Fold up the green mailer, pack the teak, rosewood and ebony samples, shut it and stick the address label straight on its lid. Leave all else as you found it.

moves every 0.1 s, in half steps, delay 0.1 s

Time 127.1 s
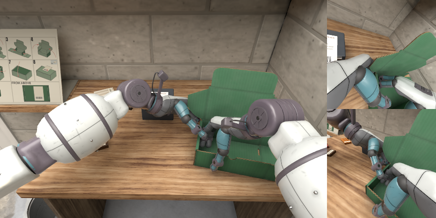C540 R532630354472594483488514598079t522505653i529605655m508604652e577584227 L529619370574545450466461414060t522496653i521385654m508446593e395595297

R502528492t499501500i500505500m498505502 Li500502500
R501528490t499502500i501503500m498504502 Li500503500
R502528489t499499500i501507500m498508503
R502528489t499496500i501509500m497510503 Lt500498500
Rt499495500i501509500m497511503 L502508499503498501500i500504500
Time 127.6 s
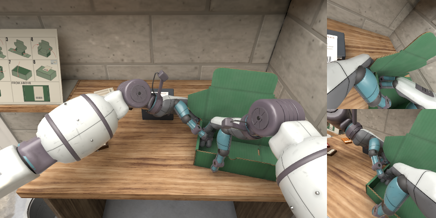C540 R532630353472594482488515598085t522504653i529611655m508608652e577584226 L529619371574545450466461414059t522496653i521387654m508446593e395595297

Ri501508499m496512503 L504512495506498501500
R500530493t500499500m496512503 L504520495513498499500t500498501i500504501
Ri501506499m495513504 L504526495521500496500t500495500i500507501m500500499e486514483
R500530496489500502500t500501500m495514504 L504530495527502494500t500489500i501512501m500500496
Rm494514503 L504528495530504495500t500482499i501520500
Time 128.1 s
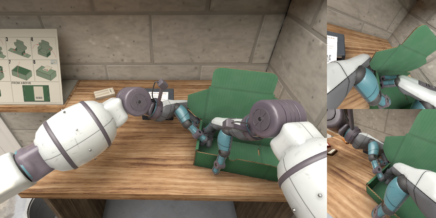C540 R532630353472594483488514598092t521501653i529616655m507610654e577583226 L530622370576550458466475409053t525491653i521390655m508446592e393598293

Ri502503499m494515503 L504534495532504494500t498473498i503529498m500500496
Rm494516502 L504538495532502494500t494478498i503524498m500500496
L502538496523502495500t490484498i502519498m500500496
Ri503501500m494517502 L504538495512502497500t486491500i501512499m500500496
Ri503500500m494517502 Lt484497501i501508500m500500496
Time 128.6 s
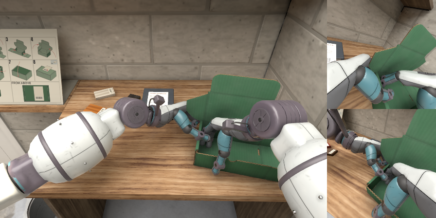C540 R532629352472595483488514598093t521501653i529617654m506612654e577583225 L529623370577554466464493407038t540481652i521398655m508446585e390600291

Ri504499501 Lt482500501i500506500m500500496
Rm493518502 Lt482501501i500504500m500500496
Rt501501500i504498501m493519502 Lt482502501i500503500m500499499
Lt490503501i500502500m500499501
Ri504497500 L508536497i500502500m500500503
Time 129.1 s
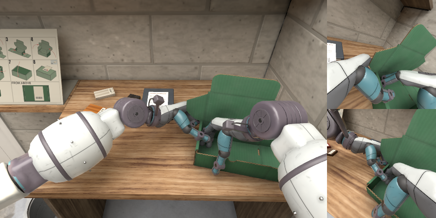C540 R532629352472595484488513598092t522501653i529617654m506612654e577584225 L529623370577554465464492407043t541484653i522397655m508445581e390600291

R501534502t500502500i504496500m493520501 L507536500509498499500t490504501i500501500m500501507
Rm492520501 L509532499t480507501i500497500m500501509
R501534502t500502500i504497501 L510530501509498499500t478504501i500498500m500500509
Rm492521501 L510530501t475507500i500495500
L507532500509498499500t480508500
